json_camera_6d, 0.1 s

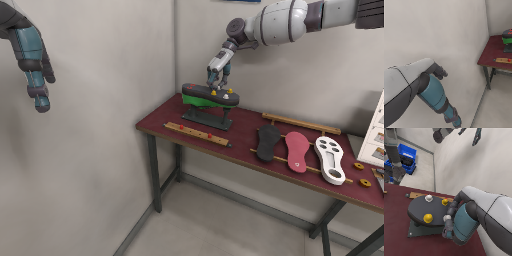R 114 -180 851, -2 82 58, -80 33 -49, 3, tips 23 40 133, 28 72 135, 9 56 79. L -298 -80 373, -4 82 58, 50 51 -69, 119, tips 21 13 152, 30 -130 154, 6 -130 154. Base. Camera 497, 4 -82 -58
{"right": {"position": [0.114, -0.180, 0.851], "rotation": [0.594, 0.473, -0.651, -0.804, 0.333, -0.492], "gripper": 0.003, "thumb": [0.023, 0.040, 0.133], "index": [0.028, 0.072, 0.135], "middle": [0.009, 0.056, 0.079]}, "left": {"position": [-0.298, -0.080, 0.373], "rotation": [0.862, -0.263, 0.433, 0.505, 0.514, -0.694], "gripper": 0.119, "thumb": [0.021, 0.013, 0.152], "index": [0.030, -0.130, 0.154], "middle": [0.006, -0.130, 0.154]}, "base": [0.000, 0.000, 0.000]}

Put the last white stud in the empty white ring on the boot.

{"right": {"position": [0.116, -0.180, 0.852], "rotation": [0.207, 0.565, -0.799, -0.978, 0.096, -0.186], "gripper": 0.000, "thumb": [0.025, 0.046, 0.132], "index": [0.028, 0.067, 0.133], "middle": [0.009, 0.056, 0.079]}, "left": {"position": [-0.299, -0.081, 0.373], "rotation": [0.862, -0.262, 0.434, 0.505, 0.514, -0.693], "gripper": 0.119, "thumb": [0.021, 0.013, 0.152], "index": [0.030, -0.130, 0.154], "middle": [0.006, -0.130, 0.154]}, "base": [0.000, 0.000, 0.000]}
